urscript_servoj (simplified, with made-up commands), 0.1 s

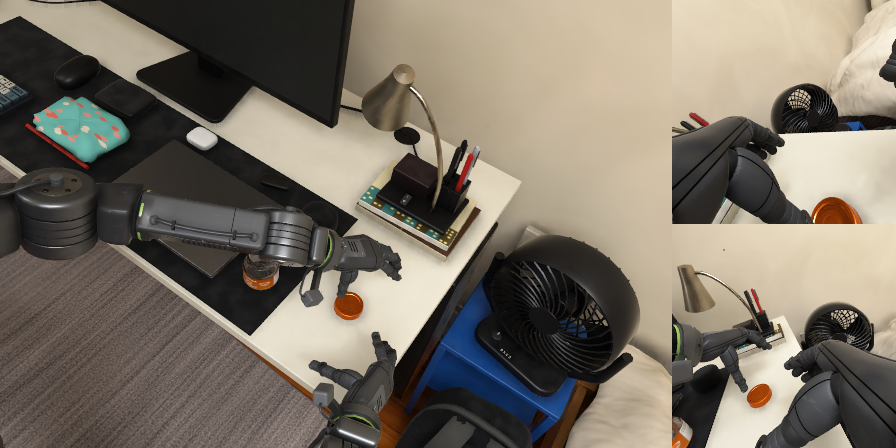R joints -16 47 13 123 -123 39 -116, 484 -287 96, 41 77 -50, 88 -47 0, 81, tips 13 -10 103, 18 89 104, 3 90 105, -11 90 102, -24 88 86. L joints 74 -18 -85 41 45 -37 35, 625 -239 61, 22 -17 -96, -76 59 -27, 81, tips 13 9 104, 18 -87 105, 3 -87 106, -11 -88 102, -24 -87 87. Torso joints 628. Camera 133 -420 824, 56 30 -77, 57 -81 11
right: servoj([-0.2753, 0.8246, 0.2205, 2.1486, -2.1444, 0.6796, -2.0204])
right: rq_move(0)
right: set_thumb([0.013, -0.010, 0.103])
right: set_index([0.018, 0.089, 0.104])
right: set_middle([0.003, 0.090, 0.105])
right: set_ring([-0.011, 0.090, 0.102])
right: set_little([-0.024, 0.088, 0.086])
left: servoj([1.2867, -0.3058, -1.4857, 0.7073, 0.7827, -0.6380, 0.6153])
left: rq_move(0)
left: set_thumb([0.013, 0.009, 0.104])
left: set_index([0.018, -0.087, 0.105])
left: set_middle([0.003, -0.087, 0.106])
left: set_ring([-0.011, -0.088, 0.102])
left: set_little([-0.024, -0.087, 0.087])
set_torso([0.628])

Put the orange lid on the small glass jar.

left: servoj([1.2817, -0.3034, -1.4833, 0.7091, 0.8231, -0.6626, 0.5751])
left: set_thumb([0.013, 0.008, 0.104])
left: set_index([0.018, -0.088, 0.105])
left: set_little([-0.024, -0.087, 0.086])
